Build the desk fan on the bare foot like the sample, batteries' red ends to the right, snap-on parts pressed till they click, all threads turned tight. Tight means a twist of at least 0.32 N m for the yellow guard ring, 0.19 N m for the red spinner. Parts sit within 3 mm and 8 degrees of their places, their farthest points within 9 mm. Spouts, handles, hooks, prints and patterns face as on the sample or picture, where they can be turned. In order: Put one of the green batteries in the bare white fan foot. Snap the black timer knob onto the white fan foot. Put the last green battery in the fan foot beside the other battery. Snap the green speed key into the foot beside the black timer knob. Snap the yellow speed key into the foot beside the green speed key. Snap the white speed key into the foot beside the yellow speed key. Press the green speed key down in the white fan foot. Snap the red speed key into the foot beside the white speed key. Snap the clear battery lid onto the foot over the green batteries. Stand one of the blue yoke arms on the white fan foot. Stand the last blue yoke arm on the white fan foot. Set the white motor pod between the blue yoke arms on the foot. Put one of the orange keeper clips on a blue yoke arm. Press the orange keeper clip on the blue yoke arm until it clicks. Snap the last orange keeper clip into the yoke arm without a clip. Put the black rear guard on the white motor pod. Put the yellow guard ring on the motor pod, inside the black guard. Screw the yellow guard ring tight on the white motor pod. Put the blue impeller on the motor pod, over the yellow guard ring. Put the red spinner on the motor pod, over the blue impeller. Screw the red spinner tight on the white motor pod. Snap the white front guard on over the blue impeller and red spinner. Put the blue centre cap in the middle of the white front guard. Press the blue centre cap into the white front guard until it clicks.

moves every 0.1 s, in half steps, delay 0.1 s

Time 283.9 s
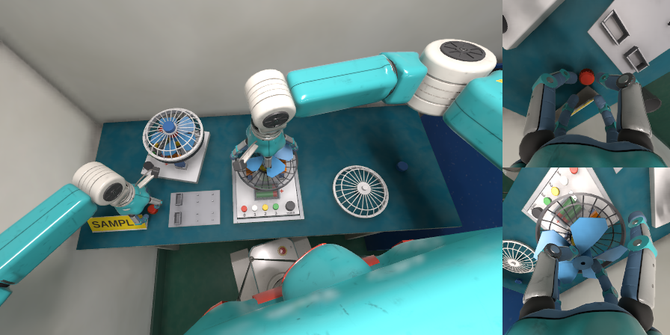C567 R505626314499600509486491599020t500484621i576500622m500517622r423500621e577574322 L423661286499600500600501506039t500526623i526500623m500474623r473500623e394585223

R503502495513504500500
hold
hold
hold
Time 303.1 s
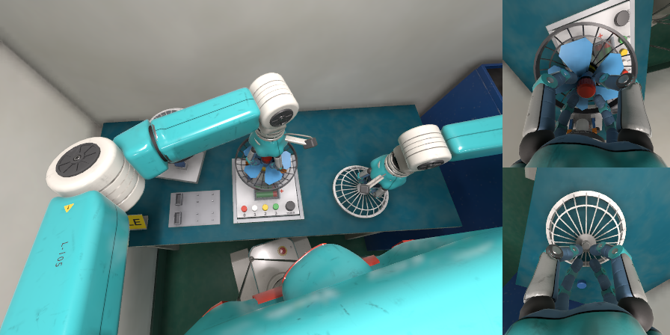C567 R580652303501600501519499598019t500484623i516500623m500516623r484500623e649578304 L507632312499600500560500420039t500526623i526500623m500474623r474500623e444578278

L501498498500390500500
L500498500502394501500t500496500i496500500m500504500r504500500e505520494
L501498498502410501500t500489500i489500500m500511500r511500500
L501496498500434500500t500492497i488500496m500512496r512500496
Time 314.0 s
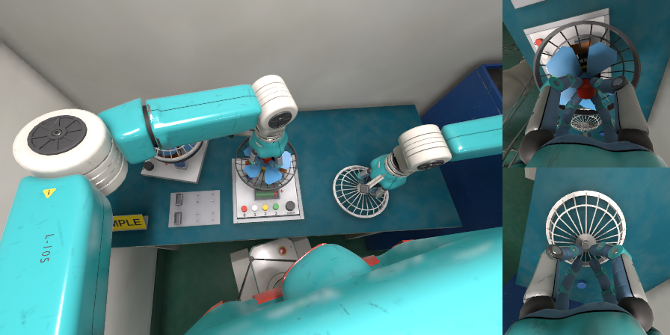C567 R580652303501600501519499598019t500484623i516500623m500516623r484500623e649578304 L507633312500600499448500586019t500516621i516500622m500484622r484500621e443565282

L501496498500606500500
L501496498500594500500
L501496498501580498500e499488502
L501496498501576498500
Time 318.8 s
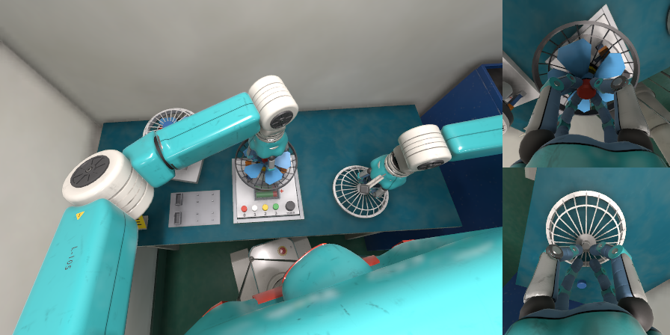C567 R580652303501600501519499598019t500484623i516500623m500516623r484500623e649578303 L507633312500600500598501519019t500516621i516500621m500484621r484500621e445584277

L501496498500524500500
L501496498500546500500e495482506
L501496498500562500500
L500496500500570500500
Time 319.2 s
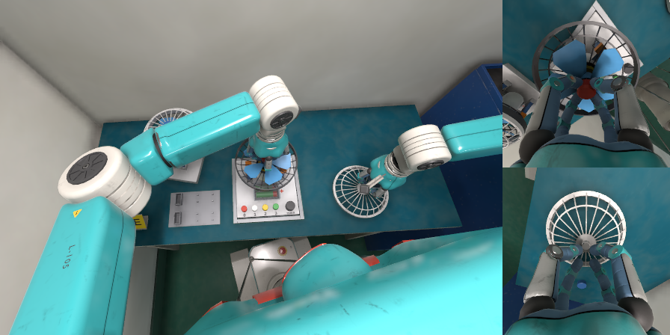C567 R580652303501600501519499598019t500484623i516500623m500516623r484500623e649578303 L507633312499600500600501496019t500516621i516500621m500484622r484500621e444582277

L498496499500574500500
L499496497500576500500
L501496498500576500500
L501496498500576500500
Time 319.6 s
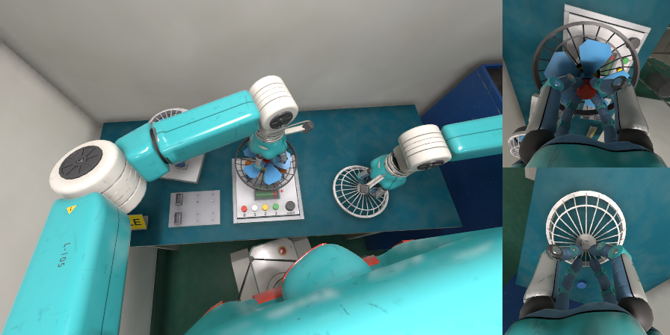C567 R580652303501600501519499598019t500484623i516500623m500516623r484500623e649578304 L507633312499600500583501444019t500516621i516500621m500484622r484500621e444579278

L501496498498576499500
L501496498498576499500
L501496498500574500500e497480505
L501496498500574500500
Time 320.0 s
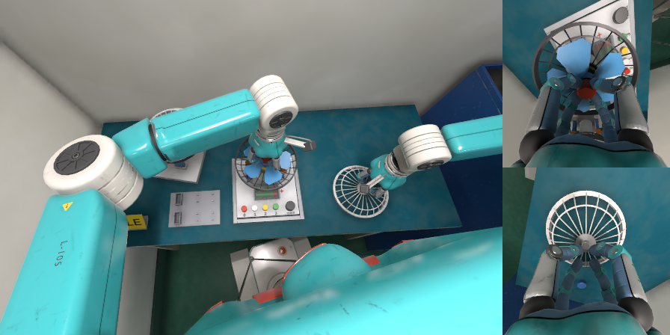C567 R580652303501600501519499598019t500484623i516500623m500516623r484500623e649578304 L507633312499600499541500409019t500516621i516500621m500484622r484500621e443576279

L500496500500576500500
L500496500500576500500
L501496498500576500500
L501496498500574500500
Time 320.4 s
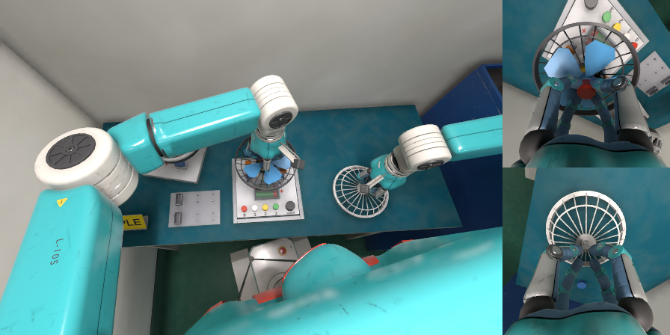C567 R580652303501600501519499598019t500484623i516500623m500516623r484500623e649578304 L507633312499600500493500400019t500516621i516500621m500484622r484500621e443573280

L501496498500576500500
L501496498500576500500
L501496498500576500500
L501496498500576500500e501486503
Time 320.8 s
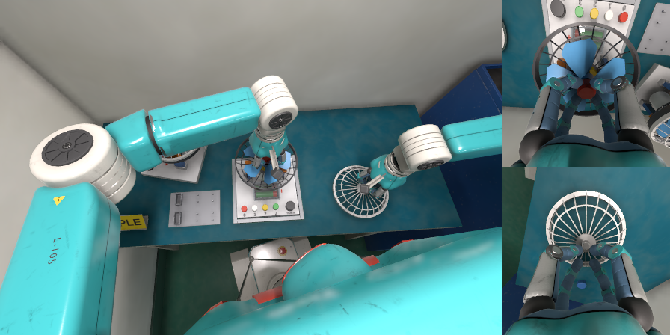C567 R580652303501600501519499598019t500484623i516500623m500516623r484500623e649578304 L507633312499600500435500424019t500516621i516500621m500484622r484500621e443571280

L499496497500574500500
L499496497500574500500
L501496498500576500500
L501496498500576500500
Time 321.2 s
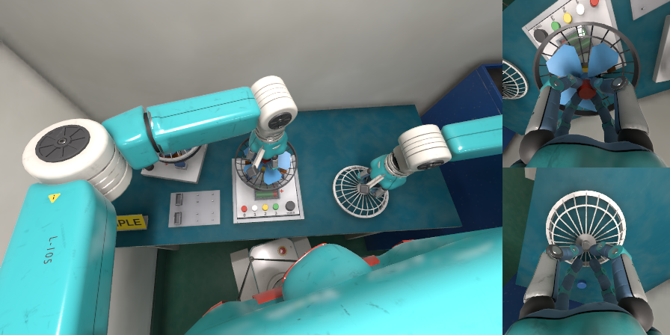C567 R580652303501600501519499598019t500484623i516500623m500516623r484500623e649578303 L507633312500600500405500470019t500516621i516500621m500484622r484500621e443569281

L501496498500574500500
L501496498500576500500
L500496500500574500500
L500496500500576500500e503486504
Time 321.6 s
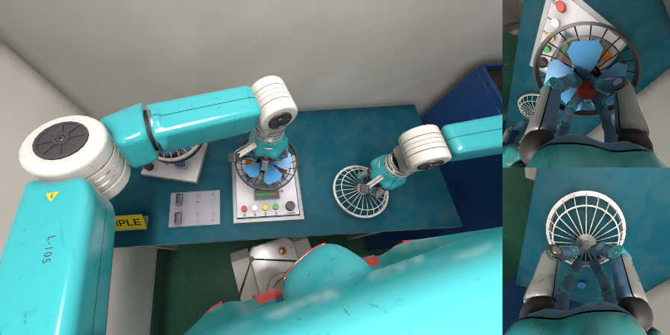C567 R580652303501600501519499598019t500484623i516500623m500516623r484500623e649578303 L507633312500600500402500518019t500516621i516500621m500484622r484500621e443568281

L501496498500576500500
L501496498500574500500
L499496497500574500500
L499496497500576500500
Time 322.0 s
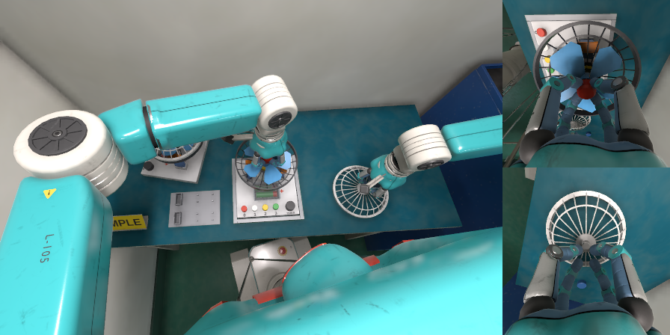C567 R580652303501600501519499598019t500484623i516500623m500516623r484500623e649578303 L507633312500600499426500567019t500516621i516500621m500484622r484500621e443565281

L501496498500576500500
L501496498502576501500
L501496498502574501500t500475483i465499472r536499471
L501496498500576500500
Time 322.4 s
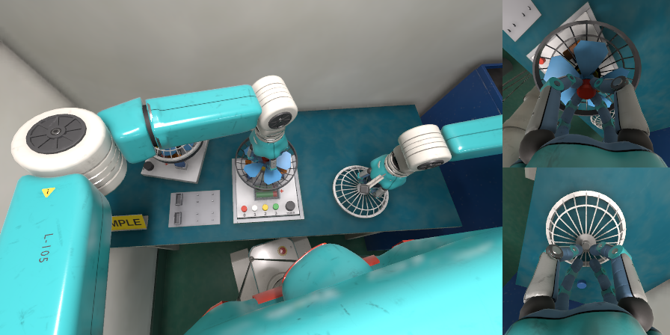C567 R580652303501600501519499598019t500484623i516500623m500516623r484500623e649578303 L507633312500600500480500598019t500516621i516500621m500484622r484500621e443565282

L500496500500576500500e501486503
L500496500500576500500
L501496498500576500500
L501496498500574500500t500480488i472499481m500529480r529499480
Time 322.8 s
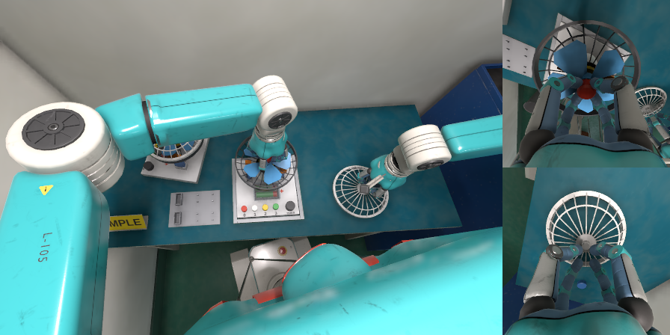C567 R580652303501600501519499598019t500484623i516500623m500516623r484500623e649579304 L507633312499600500535501594019t500516621i516500621m500484622r484500621e444562282

L501496498500576500500t500493497i489500495m500511495r511500495
L501494498500570500500t500501500i501500500m500499500r499500500
L501492498500544500500t500502500i502500500m500498500r498500500
L501492498500514500500t500502500i502500500m500498500r498500500
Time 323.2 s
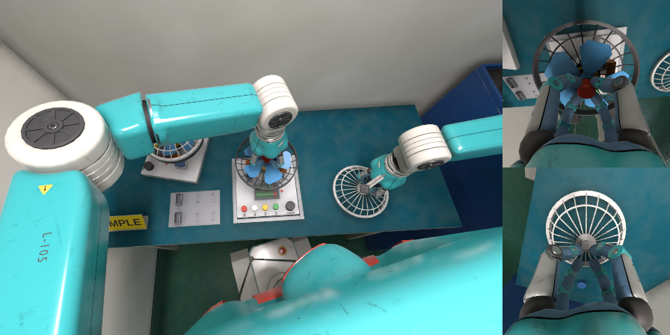C567 R580652303501600501519499598019t500484623i516500623m500516623r484500623e649578304 L507633312499600500577501564023t500518622i518500622m500482622r482500622e444562282

L501492498500480500500t500503499i503500499m500497499r497500499
L501494498500452500500t500507500i507500500m500493500r494500500
L499498497500426500500t500506501m500493501r494500501
L499500497500404500500i505500501m500495501e498502499
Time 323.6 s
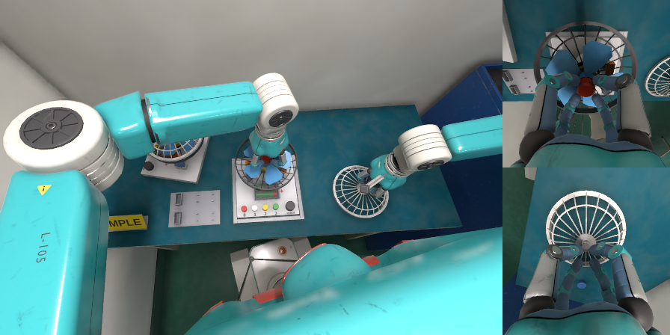C567 R580652303501600501519499598019t500484623i516500623m500516623r484500623e649578304 L507632312499600500567501574030t500522622i521500622m500479622r478500622e444562282

L501498498500394500500
L501496498502392501500
L501498498500392500500r499500500
L500498500500392500500
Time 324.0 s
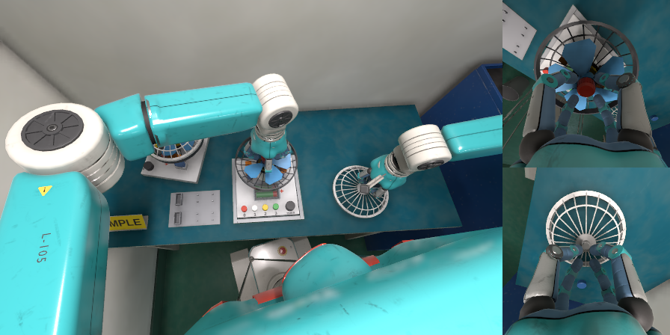C567 R580652303501600501519499598019t500484623i516500623m500516623r484500623e649578304 L507632312499600500490500599039t500526623i526500623m500474623r474500623e444563282

L500498500500390500500
L501498498500390500500e500502500
L501498498500392500500
L499496497500392500500
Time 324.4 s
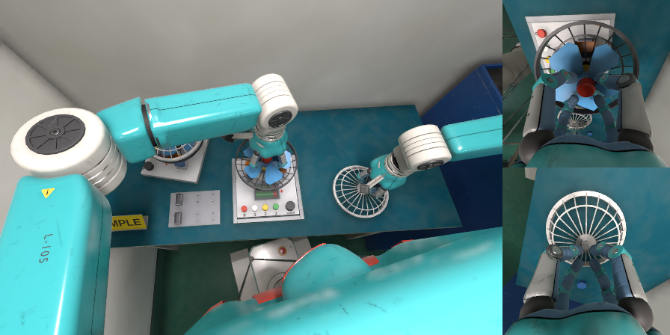C567 R580652303501600501519499598019t500484623i516500623m500516623r484500623e649579304 L507632312500600500421500561039t500526623i526500623m500474623r474500623e443565282

L499498497500392500500
L500498500500392500500
L501498498499392502500
L501496498499392502500
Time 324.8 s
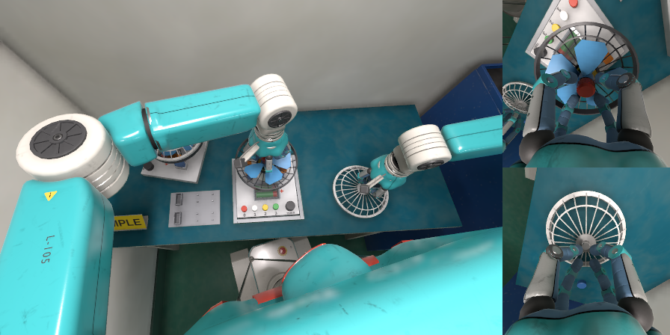C567 R580652303501600501519499598019t500484623i516500623m500516623r484500623e649579304 L507632312500600500401500486039t500526623i526500623m500474623r474500623e443567281

L501498498502392501500
L498498499502392501500
L501498498500392500500e499508497
L501498498500392500500
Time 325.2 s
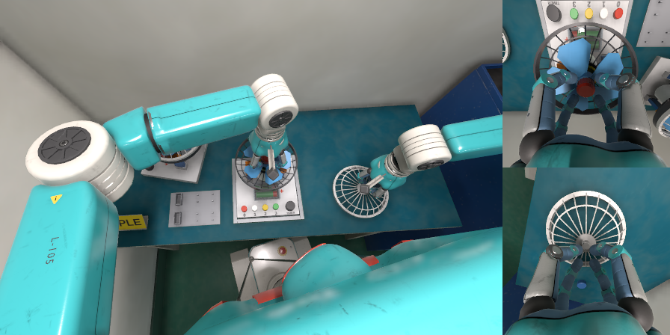C567 R580652303501600501519499598019t500484623i516500623m500516623r484500623e649579304 L507632312499600500433499426039t500526623i526500623m500474623r474500623e443570281

L501498498500392500500
L499498497500392500500
L501496498502390501500
L501498498502392501500t500496500i497500500m500504500r504500500
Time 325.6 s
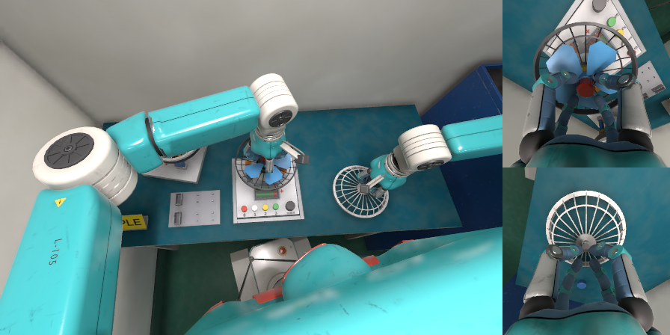C567 R580652303501600501519499598019t500484623i516500623m500516623r484500623e649578304 L507632312500600499507499400039t500526623i526500623m500474623r474500623e443573280

L501498498500394500500t500489500i489500500m500511500r511500500
L498498499500398500500t500492497i488500496m500512496r512500496e500512496
L500498500500434500500t500498500i498500500m500502500r502500500
Lt500498499i498500499m500503499r502500499
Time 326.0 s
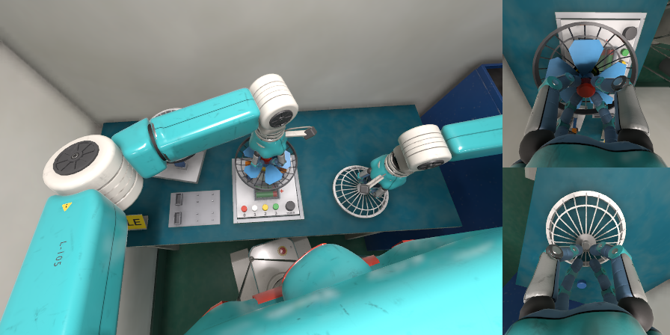C567 R580651303501600501519499598019t500484623i516500623m500516623r484500623e649578304 L507632312499600499579500439024t500519622i519500622m500482622r482500622e443576279

L501498498t500485493i480500490m500520490r520500490
Lt500474484i465500475m500535475r535500475
Lt500471478i461500466m500539465r539500466
Lt500473480i463500469m500537468r537500468
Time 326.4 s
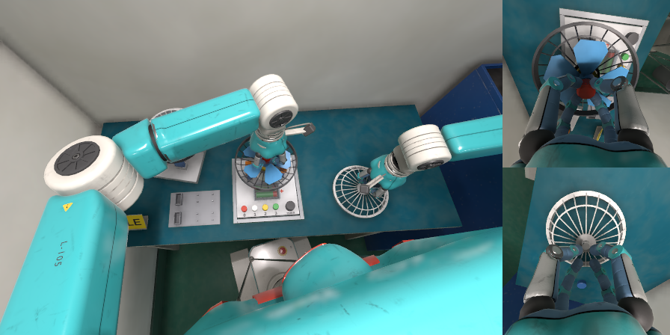C567 R580652303501600501519499598019t500484623i516500623m500516623r484500623e649578303 L507633312500600499581500442019t500516621i516500621m500484621r484500621e444577279

L501496498t500474481i464500470m500536470r536500470
hold
L501496498500502500500t500474482
L501496498500522500500
L501496498500544500500
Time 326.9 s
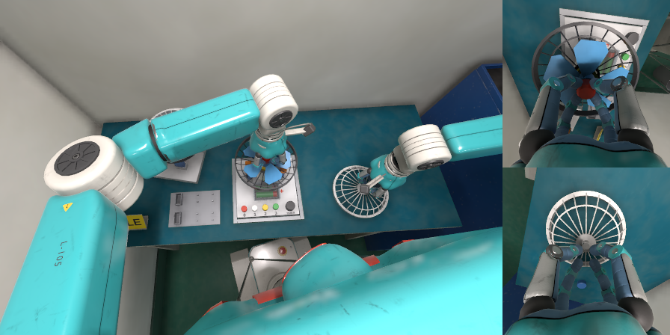C567 R580652303501600501519499598019t500484623i516500623m500516623r484500623e649578303 L507633312500600499581500442018t500515621i516500621m500484621r484500621e444577279

L501496498500560500500
L501496498500570500500
L500496500500574500500t500475482i465500471m500536471r535500471
L498496499500574500500
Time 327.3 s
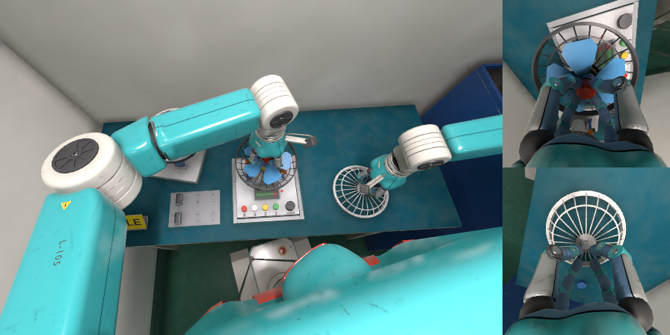C567 R580652303501600501519499598019t500484623i516500623m500516623r484500623e649578303 L508633312499600499557500418018t500515621i516500621m500484621r484500621e444575279

L499496497501574498500
L501496498501572498500e498486504
L501494498500574500500
L501494498500574500500
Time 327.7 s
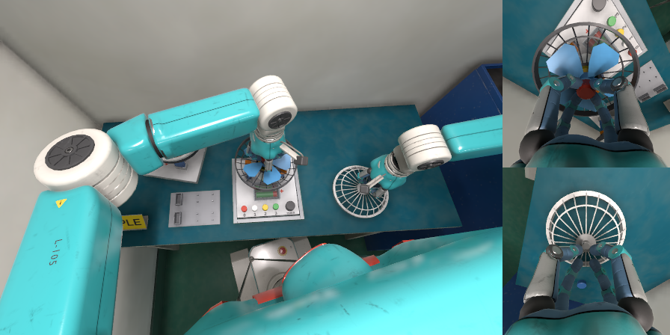C567 R580652303501600501519499598019t500484623i516500623m500516623r484500623e649578303 L507633312500600500499500400018t500515621i516500621m500484621r484500621e443573280

L501496498500574500500
L501496498500574500500
L501496498500574500500
L501496498500572500500
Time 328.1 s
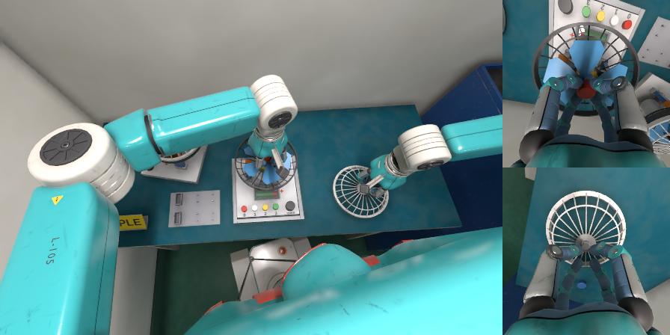C567 R580652303501600501519499598019t500484623i516500623m500516623r484500623e649578303 L507633312500600500453500412018t500516621i516500621m500484621r484500621e443571280

L501496498500574500500e500482504
L501496498500574500500
L501496498500574500500
L501496498500572500500
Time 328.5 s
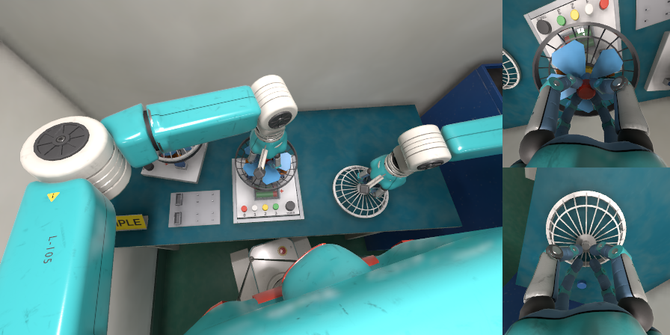C567 R580652303501600501519499598019t500484623i516500623m500516623r484500623e649579304 L507633312500600500414499448018t500516621i516500621m500484621r484500621e443568281

L501496498500554500500
L501496498500536500500
L501498498500486500500
hold
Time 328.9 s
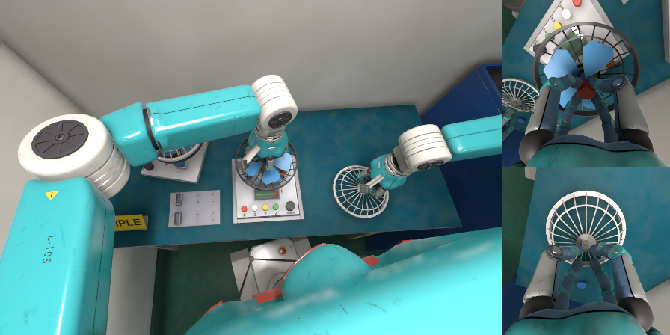C567 R580652303501600501519499598019t500484623i516500623m500516623r484500623e649578304 L507633312500600500401500489018t500516621i516500621m500484621r484500621e443567281

hold
hold
hold
R501504498 L501496498500490500500t500485491i477500486m500523486r523500486
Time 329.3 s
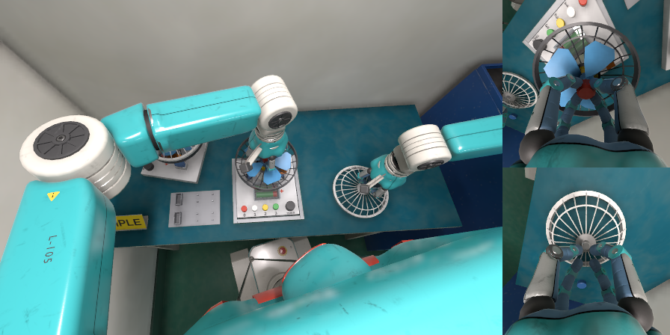C567 R580652303501600501519499598019t500484623i516500623m500516623r484500623e649578304 L507633312500600499402500480018t500516621i516500621m500484621r484500621e443568281

R499514497 L501494498500480500500t500499499i497500499m500503499r503500499
R499528497 L501494498500484500500t500501500i501500500m500499500r499500500
R501534498 Lt500502500i502500500m500498500r498500500
R501528498 Lt500503500i502500500m500497500r498500500
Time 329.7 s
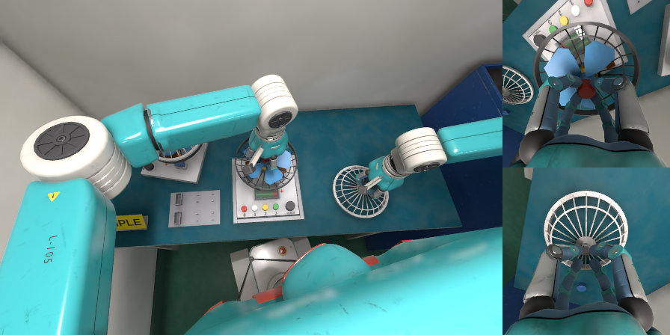C567 R580655303501600501519499598019t500484623i516500623m500516623r484500623e649581303 L507633312500600499404500471022t500518622i518500622m500482622r482500622e443568281

R501520498t500504500i497500500m500496500r504500500 Lt500505500i505500500m500495500r494500500
Rt500505500i496500500m500495500r505500500 Lt500507500i507500500m500494500r493500500
Rt500505500m500495500r506500500 Lt500505501i506500501m500495501r494500501
Rt500505500i496500500m500499500r506500500 Lt500503501m500496501
